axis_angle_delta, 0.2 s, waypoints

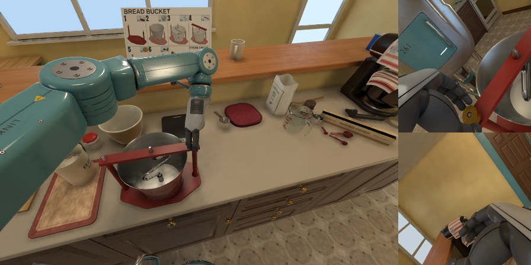R 506 -446 530, 99 0 -14, 0 -100 0, 40, tips 15 19 124, 21 74 125, 4 74 125. L 440 49 216, 1 1 -100, 100 2 1, 33, tips 15 -23 124, 23 -71 125, 7 -71 125. Base. Head 5 46. Camera 114 7 589, 69 6 -72, 8 -100 0

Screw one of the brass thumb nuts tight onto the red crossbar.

right position: 0.0 0.0 0.0; thumb: 0.0 0.1 0.0; index: 0.0 0.0 0.0; middle: 0.0 0.0 0.0
left position: -0.1 0.0 0.0; rotation: -0.02 0.00 1.00 29.0; gripper: 3.3; thumb: 0.0 0.0 0.0; index: 0.0 0.0 0.0; middle: 0.0 0.1 0.0
